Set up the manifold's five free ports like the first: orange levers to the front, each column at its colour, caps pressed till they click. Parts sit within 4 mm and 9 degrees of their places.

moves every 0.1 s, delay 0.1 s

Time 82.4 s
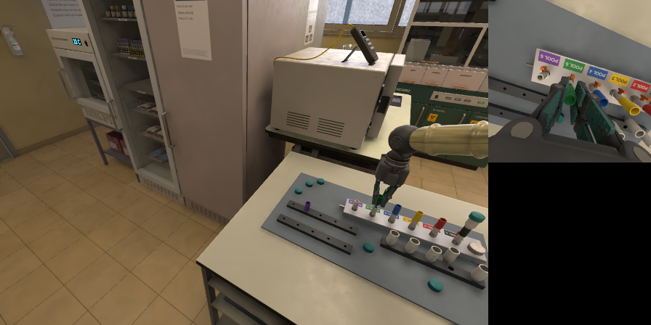C534 R617639399500600500587500451014e653530296

R499509500
R499508500
R499508500
R499509500
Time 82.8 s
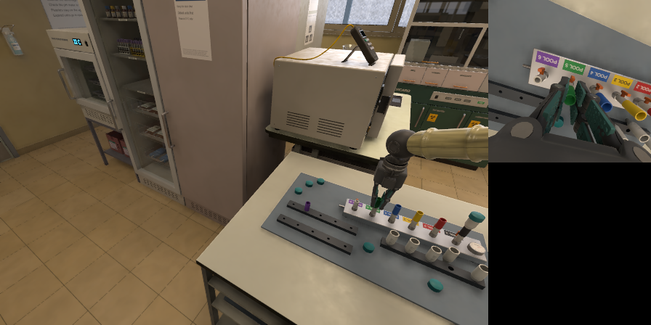C534 R617642399501600501587499451014e653530297

R499508500
R499507499
R499508499
R499509500
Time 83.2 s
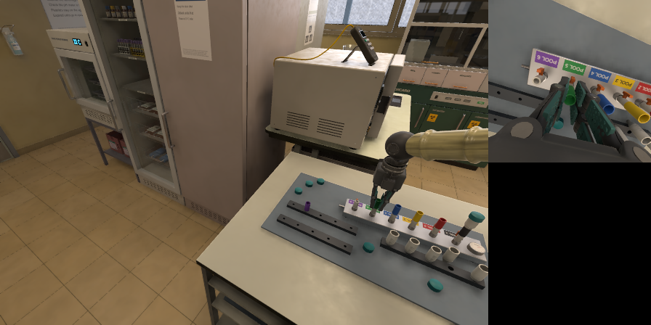C534 R617643399502600501587499451014e653531298

R500510500
hold
hold
R500508500
R500506500499500501513
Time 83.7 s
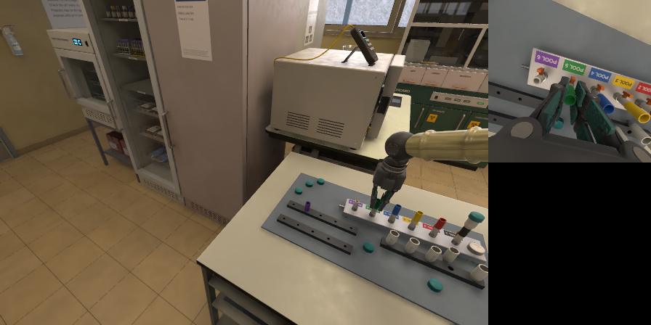C534 R617643399502600501587499451014e653531298

R500504500
R499502500500500500515
hold
R498494499
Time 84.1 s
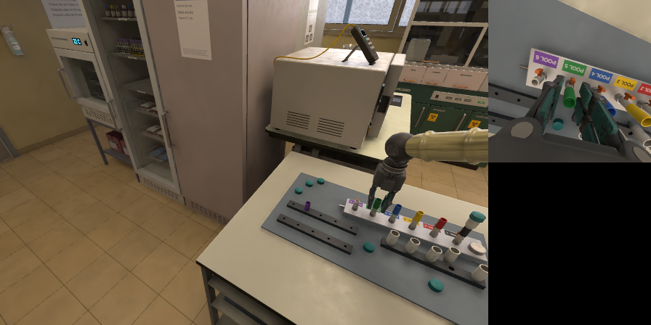C534 R616644399501600500587499451031e652531298

R499485500
R500472500500500501500
R500459499e503487486
R496453499e500485488
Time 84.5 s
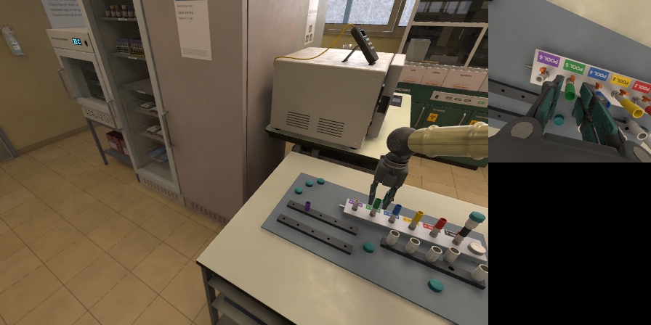C534 R616638399501600500587500451031e652528295

R481461502e492484498
R466474506499500500506e485485510
R455491509e480489519
R450504510
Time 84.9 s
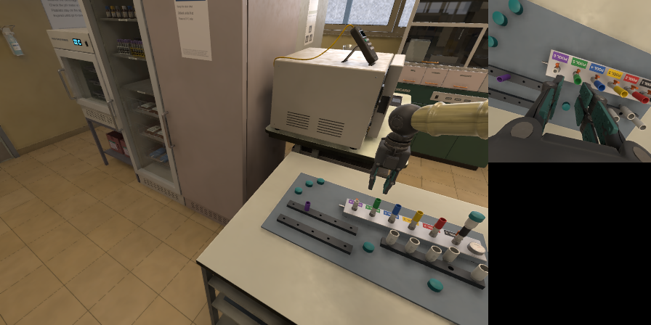C534 R609622400500600500587500451033e650522295

R450512509500500500500
R450515509
R451518508e476502527
R452520508e476505528
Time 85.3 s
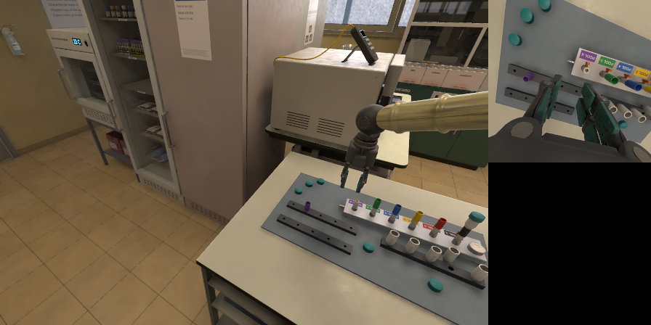C534 R588626404501600500587499451037e638519306

R454523508e474506528
R456525508e473507527
R462527507e476510525
R470527505e481511521
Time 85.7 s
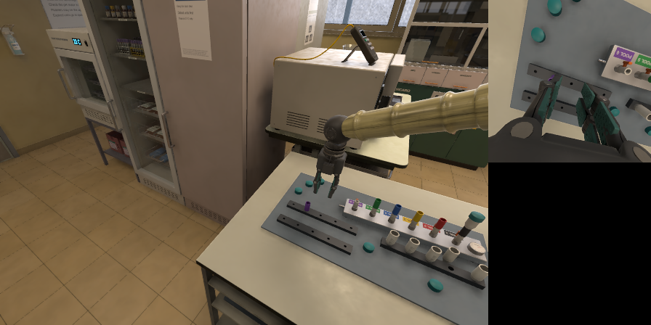C534 R566637408501600500587499451037e624522321

R482523503
R493518501
R498511500
R500505500
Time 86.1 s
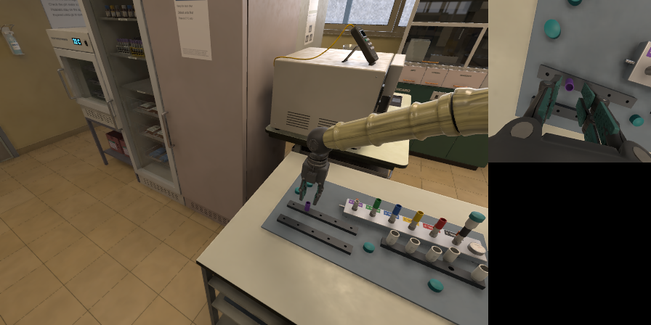C534 R559646409501600500587499451037e620525325

hold
hold
hold
R500507500
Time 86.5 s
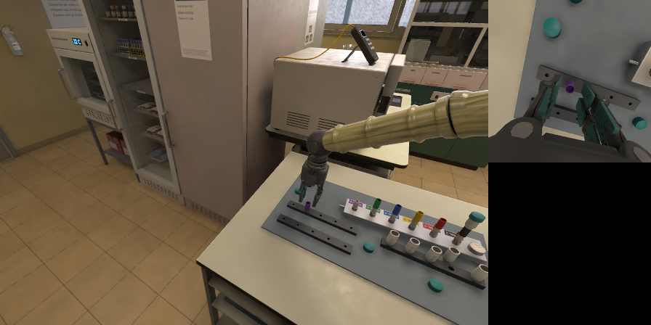C534 R559647409500600500587500451037e620526326

R501516500
R501520500
R500518500
R499513499
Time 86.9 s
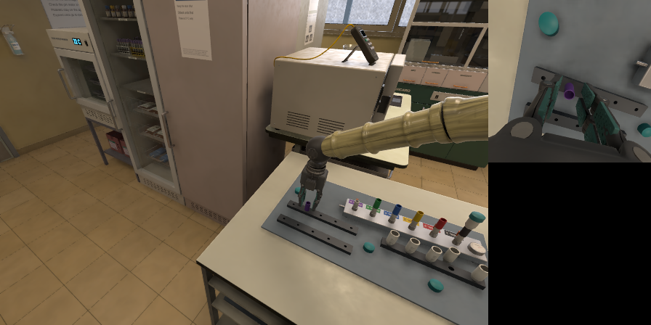C534 R559654409500600500587500451037e619529328

R499507500
R499503500
R500501500
hold
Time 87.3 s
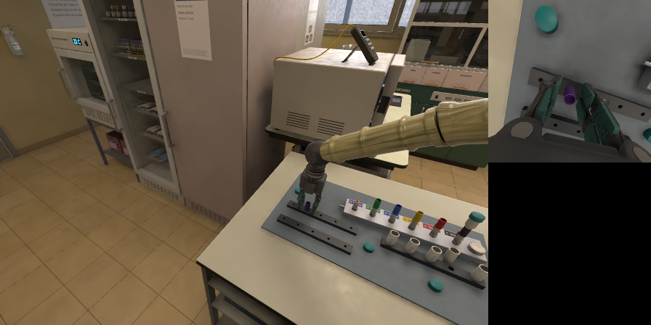C534 R559657409500600500587500451037e619530329

R500500500500500500470
hold
hold
hold
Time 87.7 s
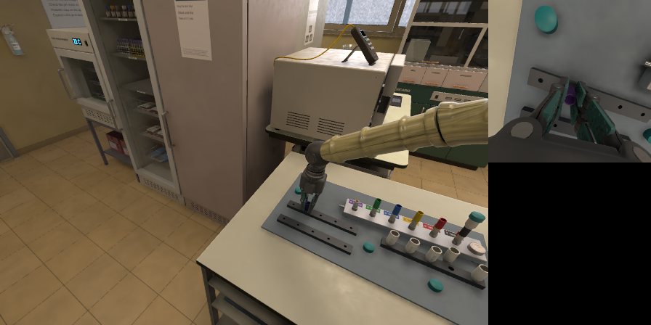C534 R559657409500600500587500451014e619530329

R500498500
R500486500e505496495
R501473499
R508462499
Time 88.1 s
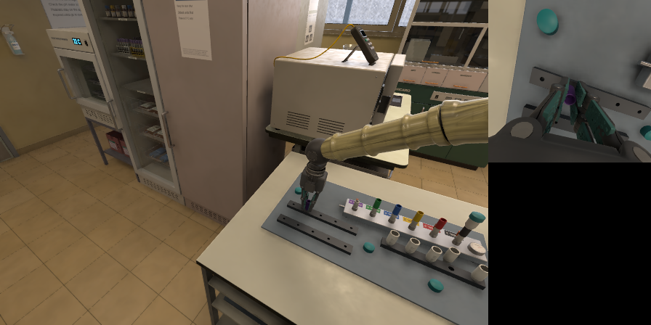C534 R559653409500600500587500451014e619530328

R516458498
R528461498e522487476
R538470497
R545479497
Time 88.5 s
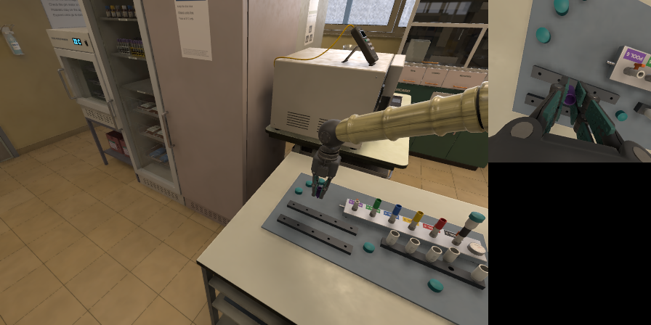C534 R569636408500600500587500451014e626523320

R547486497
R548492497500500500500e526504478
R548498497e526508480
R545505497e521509484
